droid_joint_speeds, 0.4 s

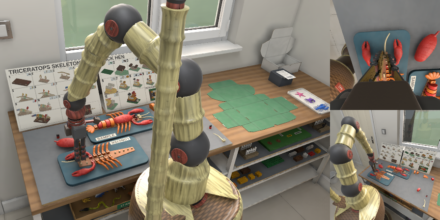R joints -14 14 39 99 0 27 -60, 503 120 68, 0 0 -100, 96 -27 0, 12. Torso joints 208. Base. Camera -407 604 1000, 56 -61 -56, -69 -72 9

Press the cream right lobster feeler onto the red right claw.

[0.00, 0.03, 0.01, -0.01, 0.00, -0.03, 0.00, 1.00, 0.000, 0.000, 0.000, 0.000]
